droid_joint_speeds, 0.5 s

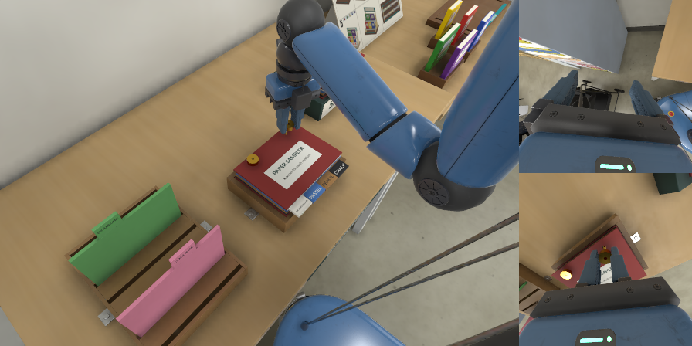R joints 40 -10 120 0 -110 -164, 297 -400 108, 0 0 -100, -83 -56 0, 22. L joints 17 -20 143 0 -83 128, 405 316 241, 62 19 -76, -40 -76 -51, 94. Torso joints 807. Base. Camera 270 107 611, 10 -58 -81, -98 -19 2

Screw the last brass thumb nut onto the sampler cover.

[0.00, 0.00, -0.09, 0.00, 0.09, 0.00, 1.00, 0.01, 0.00, 0.00, 0.00, 0.00, 0.00, 0.00, 0.000, 0.000, 0.000, 0.000]
